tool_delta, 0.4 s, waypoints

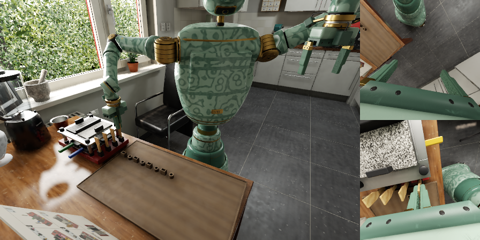R -313 470 772, 1 100 0, 49 0 87, 4. L 444 142 573, 0 100 0, 99 0 11, 110. Base. Camera 595, 0 49 87, 100 0 0

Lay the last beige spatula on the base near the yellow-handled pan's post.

R500500511500500500496 L500500500 B500500500
